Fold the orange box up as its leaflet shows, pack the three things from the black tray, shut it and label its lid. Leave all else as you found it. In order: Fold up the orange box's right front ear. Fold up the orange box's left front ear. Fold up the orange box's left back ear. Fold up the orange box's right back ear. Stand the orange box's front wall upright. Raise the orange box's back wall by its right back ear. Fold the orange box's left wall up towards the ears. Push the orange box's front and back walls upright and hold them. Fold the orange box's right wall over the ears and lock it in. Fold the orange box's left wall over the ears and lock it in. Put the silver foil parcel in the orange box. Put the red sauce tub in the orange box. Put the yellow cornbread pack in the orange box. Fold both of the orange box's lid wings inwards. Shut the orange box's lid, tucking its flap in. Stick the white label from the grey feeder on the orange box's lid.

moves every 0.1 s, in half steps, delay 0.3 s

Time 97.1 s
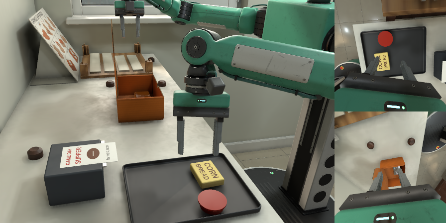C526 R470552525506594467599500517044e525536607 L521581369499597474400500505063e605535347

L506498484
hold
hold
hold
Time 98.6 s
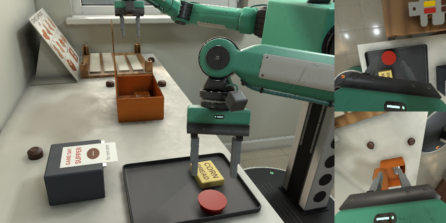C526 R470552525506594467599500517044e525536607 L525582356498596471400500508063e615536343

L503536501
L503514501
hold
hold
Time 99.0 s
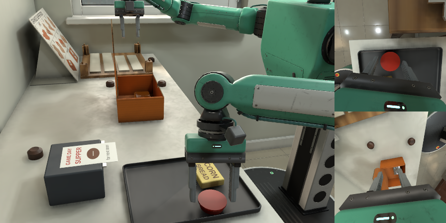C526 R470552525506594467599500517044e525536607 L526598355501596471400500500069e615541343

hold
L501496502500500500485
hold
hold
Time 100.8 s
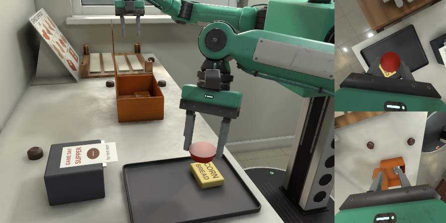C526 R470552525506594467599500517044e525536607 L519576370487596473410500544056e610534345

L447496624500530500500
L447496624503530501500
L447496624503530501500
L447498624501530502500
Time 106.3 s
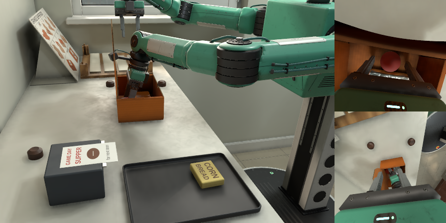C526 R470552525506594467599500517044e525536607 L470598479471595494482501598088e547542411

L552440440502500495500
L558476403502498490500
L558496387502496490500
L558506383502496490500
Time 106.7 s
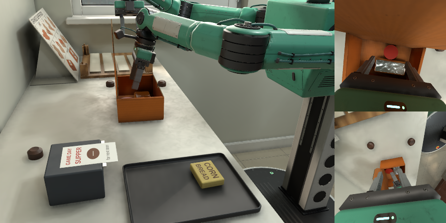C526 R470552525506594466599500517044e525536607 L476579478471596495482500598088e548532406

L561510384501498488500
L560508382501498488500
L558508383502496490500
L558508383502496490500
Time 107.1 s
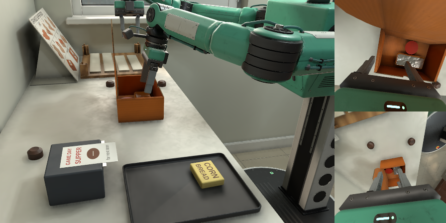C526 R470552525506594467599500517044e525536607 L488577457477597496480500598088e558532386

L559508385501498488500
L559508385500498489500
L559506385500496491500
L557506386502496490500
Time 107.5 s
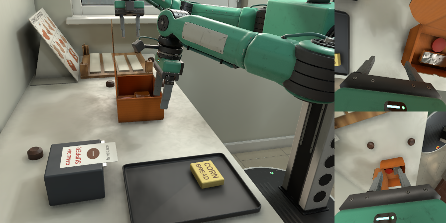C526 R470552525506594467599500517044e525536607 L500578432484599497478500598088e574534367

L557506386502498490500
L557506386501498488500
L560506387500496489500
L551504401500496491500e569500472
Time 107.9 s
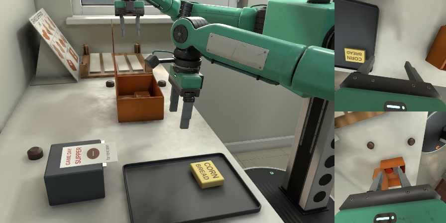C526 R470552525506594467599500517044e525536607 L512580408491600498476500597088e592536353

L539502424e551494482
L524500455500500496500e525500491
L513500479e505506498
Le498500501
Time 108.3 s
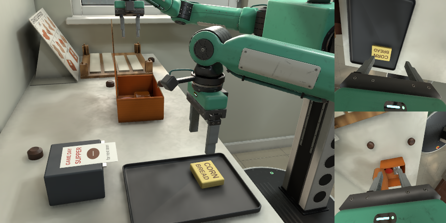C526 R470552525506594467599500517044e525536607 L524582384498600499474500597088e609538345

hold
hold
hold
hold
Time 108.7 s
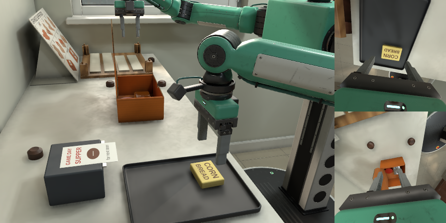C526 R470552525506594467599500517044e525535607 L527582377500600500474500597088e614537344

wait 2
L500498504
hold
L502498504
hold
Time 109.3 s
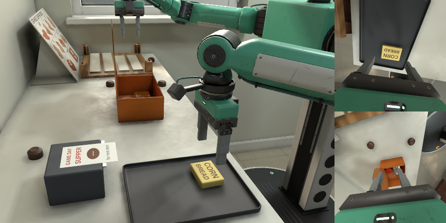C526 R470552525506594467599500517044e525536607 L527582378500600500474501597088e614537344

hold
Re497508493 L498536501e494524501
L496572500e495534502
L497580499
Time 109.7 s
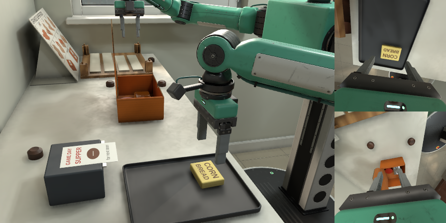C526 R470552525506594467599500517044e525536607 L527582378500600499474501597088e613537344

L500560500
L503538501
L503514501
hold
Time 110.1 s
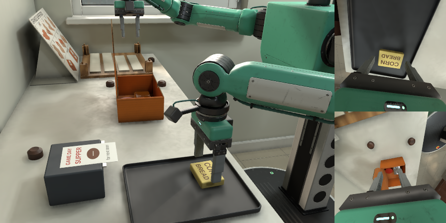C526 R470552524506594467599500517044e525537606 L526596378501600500474501597088e613542344

hold
L500498500500500500484
hold
hold
L503498501
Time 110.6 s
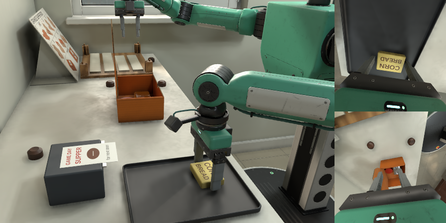C526 R470552525506594467599500517044e525537606 L526599378500600500474501597088e613544344

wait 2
L503494501
L501470502
L501440502500494500500
L498410505500466500500
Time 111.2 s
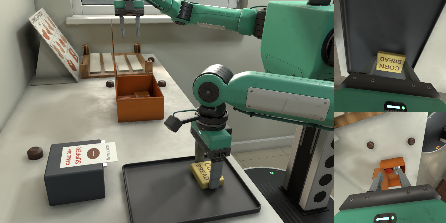C526 R470552525506594467599500517044e525537606 L526599378500600500474500597074e613544344

L494396516498438501500
L475416552498428501500e449470518
Re499500498 L457448591500432500500e420474533
L445478614500442500500e404482544
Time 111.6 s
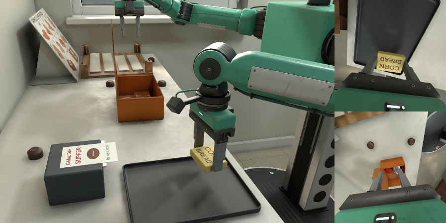C526 R470552525506594467599500517044e525537606 L526585378500600500459500591074e612541344

L441492620500448500500e401492552
L440494622500450500500e396488563
L444496623500452500500
L444494621499452503500
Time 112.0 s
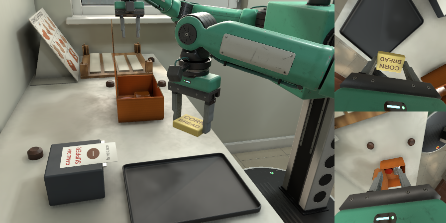C526 R470553525506594467599500517044e525537606 L516576398501600499422501563074e598536350

L442494622499452503500
L442496622501452502500
L442498622501452502500
L441496620501452502500
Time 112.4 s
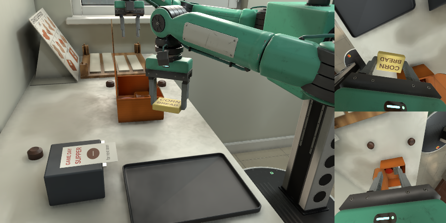C526 R470552525506594467599500517044e525536606 L503575423501600499405501531074e577533364

L443498614501456502500
L454512585501466502500
L470524550501478502500
L486520519501490502500
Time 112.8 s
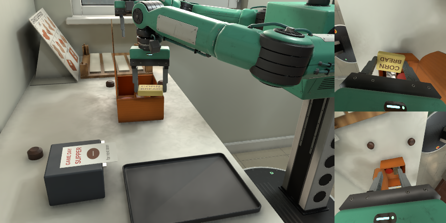C526 R470552525506594467599500517044e525536606 L490575449501600499400501496074e560532384

L495506504
hold
hold
hold
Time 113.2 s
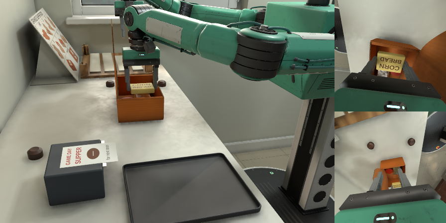C526 R470552525506594467599500517044e525536606 L484578460501600500402500482074e552533396

hold
L503498497500498500500
L505498496
L505498496500500500500
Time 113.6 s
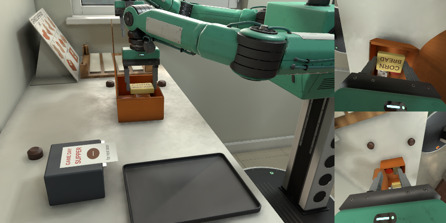C526 R470552525506594467599500517044e525536606 L484578460500600500402500483074e552533397

L503498497
hold
hold
L504522498
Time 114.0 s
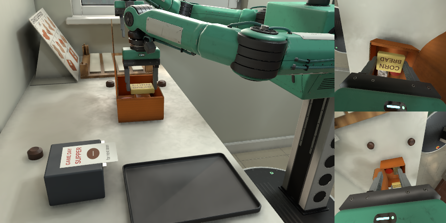C526 R470552525506594467599500517044e525536606 L484578459500600500402500482074e553533396

L504546498
L503566497
L501570497
L504564498
L504550498
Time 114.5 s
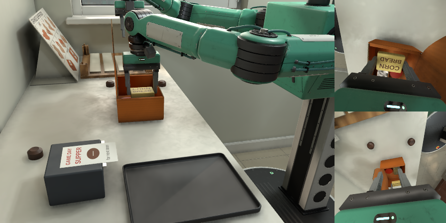C526 R470552525506594467599500517044e525536606 L484583459500600499402500482074e553536396

L504534498
L502520499
L503510501
hold
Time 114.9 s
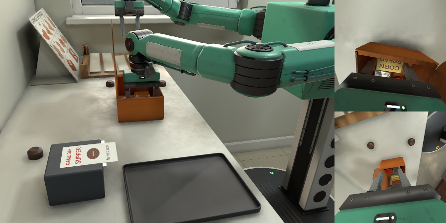C526 R470552525506594467599500517044e525536606 L484597459501600500402500482074e553543395

hold
L502498499
hold
hold
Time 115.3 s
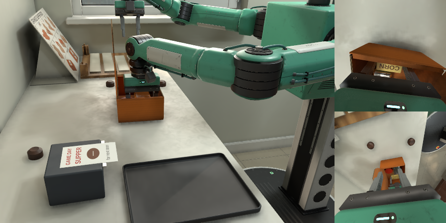C526 R470552525506594467599500517044e525536606 L484599459500600500402500482074e553544395

hold
L502500499500500500508
hold
L502496499
L504470498
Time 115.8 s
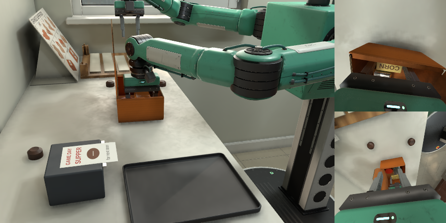C526 R470552525506594467599500517044e525536606 L484599459500600500402500482074e553544395

L504438498
L502406499
L503386497
L507386475507500501500
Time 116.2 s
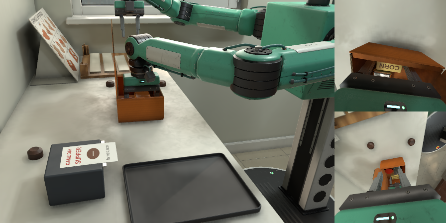C526 R470552525506594467599500517044e525536606 L484598459500600500402500482082e553543395

L512396449517500504500
L519406428524500505500
R502496495 L519412419526500504500
R489494494 L510416417526500504500
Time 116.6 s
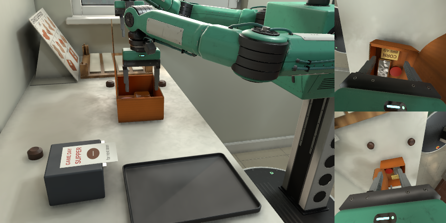C526 R470552525506594466599500517044e525536606 L485576457500600501402500482082e554533394

R471490489497500499500 L495420419526500504500
R452484480496500500500 L459438426526500504500
R440480472494500501500 L424458437523500503500
R444482477496500500500 L421478454517500504500
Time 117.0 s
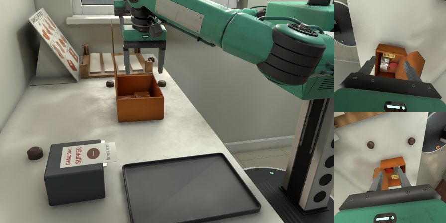C526 R469552524506594467599500517044e525536605 L488557441496598519402500482082e563529379

R460488485496498500500 L439486470510500502500
R481490491 L467492484505500502500
R494492496 L488494497
L498498501
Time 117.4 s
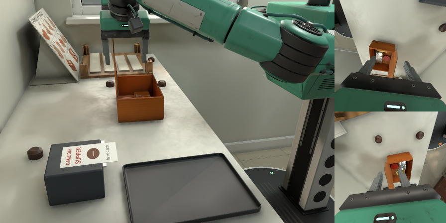C526 R457549520507593463598499517044e520533595 L475547427494593536402501483082e562528381

hold
L502500499
hold
hold
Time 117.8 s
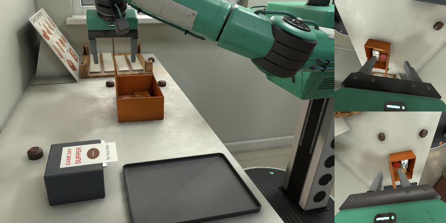C526 R454548518507592462598500518044e519532591 L470546425494592538402500483082e560527385

hold
hold
R504496500 L503498503
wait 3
R502520490501500497492 L503520512501496497460
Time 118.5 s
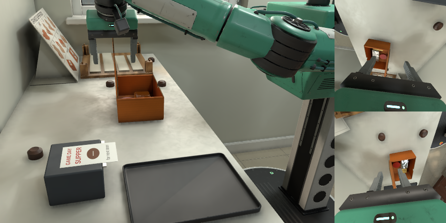C526 R454548518507592462598500518044e519532591 L470546425493592538402500483082e560527385

R500542480500498496500 L501542523500492496460
R501558473500498496500 L499560529500494496460
R506560473 L499560529501496497477
R507550477 L500550524500498500500
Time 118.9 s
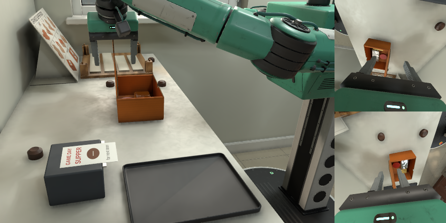C526 R454550517508592462598499518036e519533591 L470549427494592538402502481069e560527385

R506536484 L501534517
R505516491 L502518510
hold
R503498501
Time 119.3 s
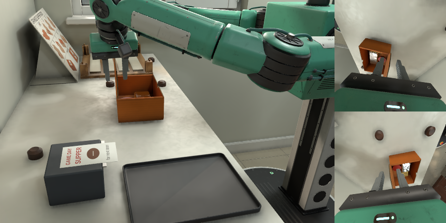C526 R455562512510592462598497519036e518539590 L469560432494592538402503478036e559534385

hold
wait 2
R502498499500500500464 L504498498500500500464
hold
hold
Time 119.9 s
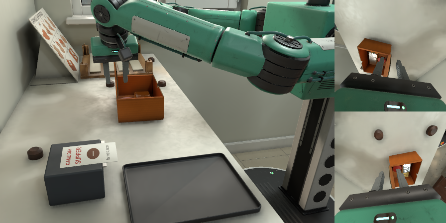C526 R455564512510592462598497519036e518540590 L469562433494592538402503478036e559535385

hold
hold
hold
R512498501501512502500 L508498503501492502500
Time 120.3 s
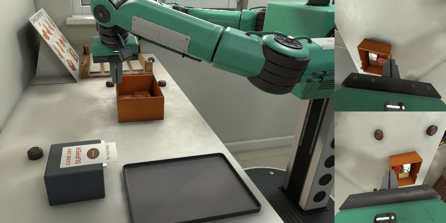C526 R455564511510592462598497519002e518540589 L469562433494592538402503478002e559535385

R525500502501534506500 L518500505500476504500
R535502500501554506500 L528502510500456504500
R540502496500566504500 L535502515501438502500
R540502491499574503500 L536502522500430500500
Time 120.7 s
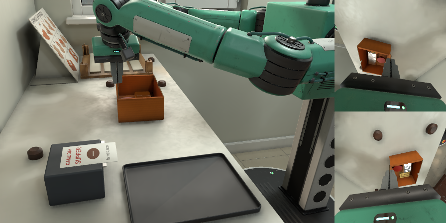C526 R456564512507592462599498512002e519540591 L470562433491592537404502474002e560535384

R539502485499576503500 L534502527501426502500
R537502480499576503500 L531502532501426502500e512480488
R535502476500574504500 L529502536501426502500e501474502
R534504472498574505500 L523502538502426504500
